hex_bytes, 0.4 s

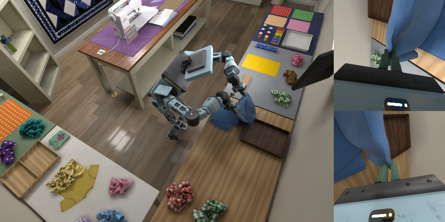R 472 1337 871, 62 71 -33, 60 -70 -38, 9. L 588 1342 1053, 61 72 -34, -60 70 39, 8. Base. Camera 1576, -6 82 56, 100 8 0

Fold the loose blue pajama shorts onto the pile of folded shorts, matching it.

82FAAC65D79D8017FDF217E755766185F7FE7FFF16800800800
